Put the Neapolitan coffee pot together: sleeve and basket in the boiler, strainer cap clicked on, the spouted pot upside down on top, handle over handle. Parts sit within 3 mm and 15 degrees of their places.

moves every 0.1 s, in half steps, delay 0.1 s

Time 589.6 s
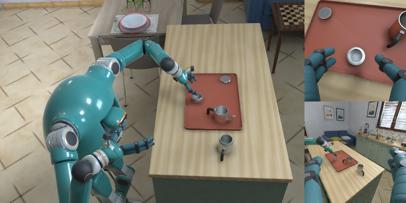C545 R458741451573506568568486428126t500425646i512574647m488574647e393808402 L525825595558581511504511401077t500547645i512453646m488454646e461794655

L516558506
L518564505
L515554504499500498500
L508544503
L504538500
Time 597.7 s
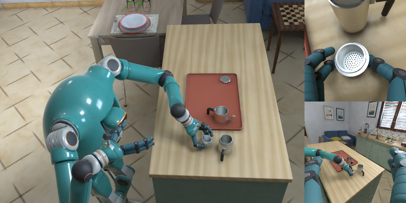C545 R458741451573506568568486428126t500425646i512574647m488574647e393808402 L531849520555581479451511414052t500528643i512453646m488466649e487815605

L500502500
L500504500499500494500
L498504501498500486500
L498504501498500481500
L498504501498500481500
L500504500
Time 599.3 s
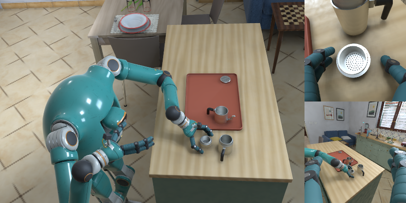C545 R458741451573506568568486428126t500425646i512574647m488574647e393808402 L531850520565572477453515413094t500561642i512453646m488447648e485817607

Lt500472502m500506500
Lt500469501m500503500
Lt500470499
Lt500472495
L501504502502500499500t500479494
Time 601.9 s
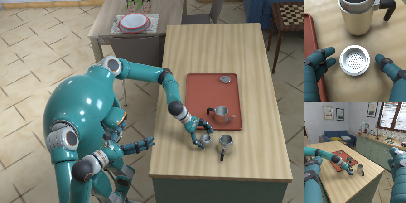C545 R458741451573506568568486428126t500425646i512574647m488574647e393808402 L532846523560577477452511413078t500548646i512453647m488453647e486814609

L500498500
hold
hold
Lt500489500m500512500
hold
Lm500511500
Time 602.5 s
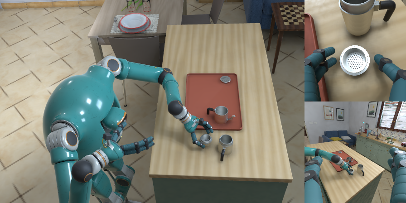C545 R458741451573506568568486428126t500425646i512574647m488574647e393808402 L532846523560577477452511413071t500543646i512453647m488458647e486814609

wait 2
Lm500503500
Lt500497500m500504500
Lt500496499m500505500
hold
Lt500495499m500506499
hold
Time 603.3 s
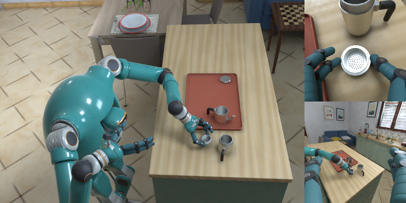C545 R458741451573506568568486428126t500425646i512574647m488574647e393808402 L532846523560577477452511413061t500537645i512453647m488465647e486814609

hold
Lt500494500m500504499
Lt500492501m500505499
Lt500489501m500507499
Lt500488500m500510499
Lt500488498m500514498
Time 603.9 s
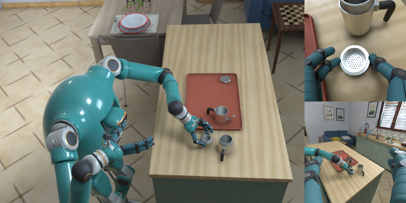C545 R458741451573506568568486428126t500425646i512574647m488574647e393808402 L532846523560577477452511413059t500534647i512453647m488463647e486814609

Lt500489496m500518497
hold
hold
hold
hold
L499480498
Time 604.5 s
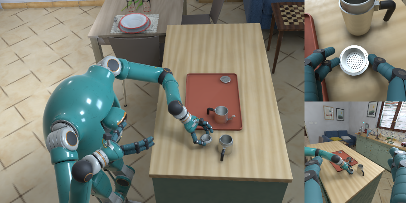C545 R458741451573506568568486428126t500425646i512574647m488574647e393808402 L532846523560577477452511413058t500533645i512453647m488463647e486814609

L501456497
L507434492500502500500
L512424488500504500500
L517418485500504500500
L518422483500504500500e520464476
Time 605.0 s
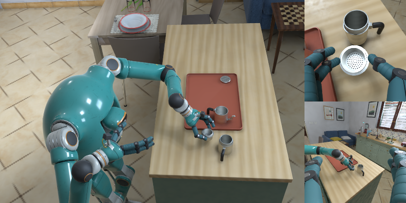C545 R458741451573506568568486428126t500425646i512574647m488574647e393808402 L533831521560577476451511414058t500533645i512453647m488463647e490808607

L516438486500504500500
L510460489
L506480495
hold
hold
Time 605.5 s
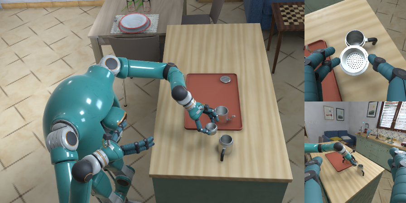C545 R458741451573506568568486428126t500425646i512574647m488574647e393808402 L537819518559577475449511415058t500533645i512453647m488463647e494800602

hold
L516504492
L535506481502500499500
L552510474503500501500
L561510470
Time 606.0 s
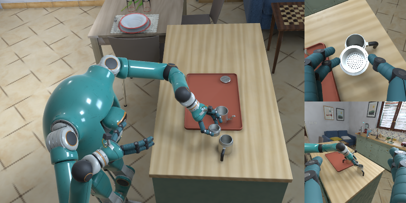C545 R458741451573506568568486428126t500425646i512574647m488574647e393808402 L542820515559577475449512415058t500533645i512453647m488463647e494800600

L555510472502500499500
L545510477502500499500
L526516486
L513516494
L504512498
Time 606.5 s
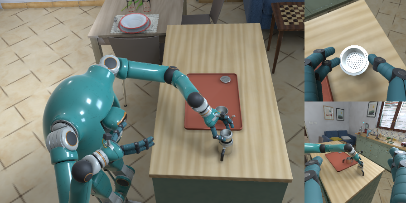C545 R458741451573506568568486428126t500425646i512574647m488574647e393808402 L553824509559578476449513415058t500533645i512453647m488463647e496798592

hold
hold
hold
L499502503
L499506503
L500508500
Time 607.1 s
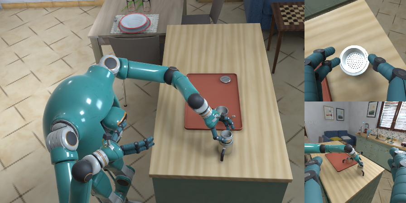C545 R458741451573506568568486428126t500425646i512574647m488574647e393808402 L554825509559577476449513415058t500533645i512453647m488463647e496798592

L500508500
L500510500
L500510500
L500510500
L500510500
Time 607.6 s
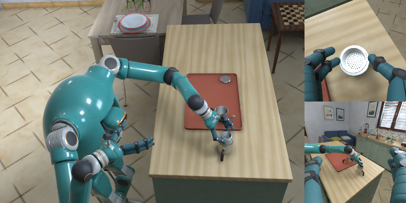C545 R458741451573506568568486428126t500425646i512574647m488574647e393808402 L554827510559577476449513415058t500533645i512453647m488463647e495800592

L500510500
L500510500
L500510500
L500510500
L500510500
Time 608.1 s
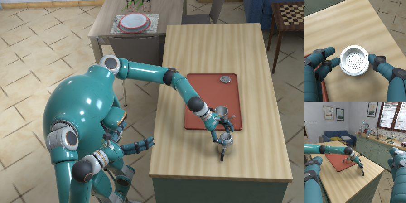C545 R458741451573506568568486428126t500425646i512574647m488574647e393808402 L554830510559577476449513415058t500533645i512453647m488463647e495801592

L500510500
L500506500
hold
hold
Lt500518500m500487500
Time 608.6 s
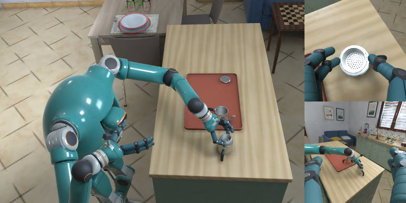C545 R458741451573506568568486428126t500425646i512574647m488574647e393808402 L554832510559577476449513415058t500533645i512453647m488463647e495802592

Lt500528498m500480499
L500502500t500531498m500477499
Lt500512499m500489499
Lt500494501m500503500
Lt500487501m500509500
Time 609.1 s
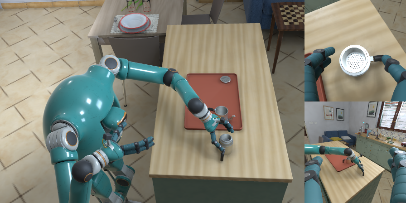C545 R458741451573506568568486428126t500425646i512574647m488574647e393808402 L554832510559577476449513415095t500560644i512453647m488444646e495802592

L500500500t500489501m500509500
hold
hold
hold
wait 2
L501480506t500498500i500503500m500502500e501496502
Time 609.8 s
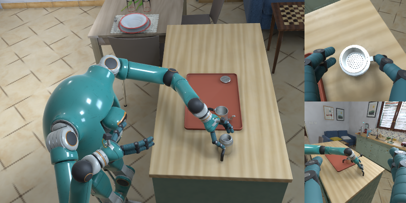C545 R458741451573506568568486428126t500425646i512574647m488574647e393808402 L554832510559577476449513415077t500547646i512453647m488454646e494802592

L503458516e504488509
L506448537500492500500m500502500
L509454562500482500500t500497500i500505500m500505500
L514472582499474498500t500499500i500501500m500501500
L516496596501468497500t500495500i500504500m500504500
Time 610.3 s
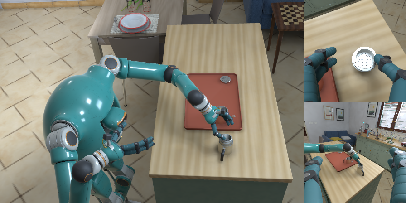C545 R458741451573506568568486428126t500425646i512574647m488574647e393808402 L555822518560577480454513412072t500545646i512456647m488456646e495798597

L518506600501466497500t500501500i500498500m500499500
L518504600499466498500t500501500
L518504602499466498500m500498500e486506546
L518506600501466497500
L518508600501464497500
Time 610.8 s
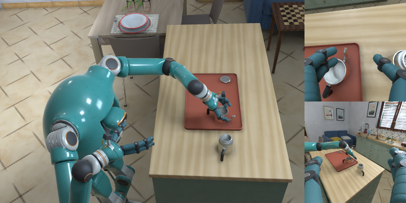C545 R458741451573506568568486428126t500425646i512574647m488574647e393808402 L560823548565576501487513402071t500545646i512456647m488457647e492799614

L518506600501464497500e487484543
L518504600501464497500e488474545
L518504600499466498500
L518508600500466500500
L518504600499466498500
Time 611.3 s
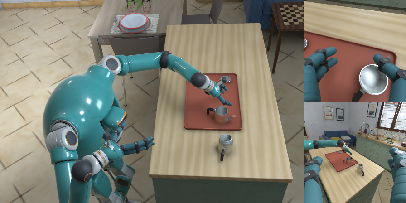C545 R458741451573506568568486428126t500425646i512574647m488574647e393808403 L564824573564574521517513402071t500545646i512456647m488456646e489795623

L518504602501466497500e489484529
L518506600501466497500e491476528
L518504600501464497500
L519504599499466498500
L518506602499466498500
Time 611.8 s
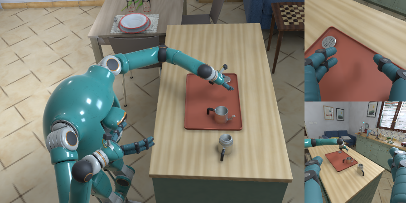C545 R458741451573506568568486428126t500425646i512574647m488574647e393808402 L569825601555573541548512413072t500545646i512456647m488456646e486791631

L518506600501466497500
L518504595501468497500
L515504585499470498500
L513502567499476498500
L510502546502484499500
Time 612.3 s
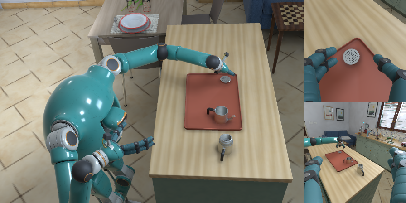C545 R458741451573506568568486428126t500425646i512574647m488574647e393808402 L574827628541573555572511432072t500545646i512456647m488456646e485789633

L504502522502492499500
hold
hold
L501516502
L499536503
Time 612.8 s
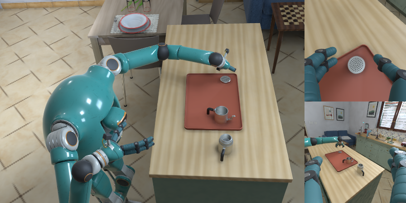C545 R458741451573506568568486428126t500425646i512574647m488574647e393808402 L575827634537572559577510438072t500545646i512456647m488456646e485789632

L499554503
L501560502
L501556502
L501546502
L501536502e499506498
